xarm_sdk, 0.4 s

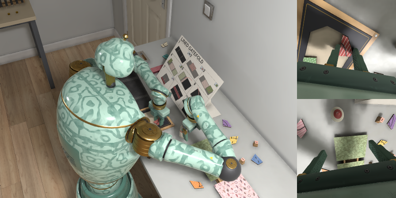R 390 -241 131, 20 0 -98, 98 -5 20, 110. L 356 -23 25, 1 0 -100, 0 -100 0, 33. Base. Camera -348 -769 1270, 45 53 -73, 77 -64 1
right.set_servo_cartesian([390.2, -241.4, 131.1, 168.4, -0.5, 87.4])
right.set_gripper_position(850)
left.set_servo_cartesian([355.9, -22.8, 24.9, 179.9, -0.4, 0.0])
left.set_gripper_position(254)
base.move(0.0, 0.0, 0.0)

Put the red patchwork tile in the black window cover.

right.set_servo_cartesian([396.5, -250.3, 128.7, 168.9, -0.8, 87.4])
right.set_gripper_position(541)
left.set_servo_cartesian([357.0, -24.3, 24.2, 179.9, -0.4, 0.0])
left.set_gripper_position(370)
base.move(0.1, 0.1, 0.0)
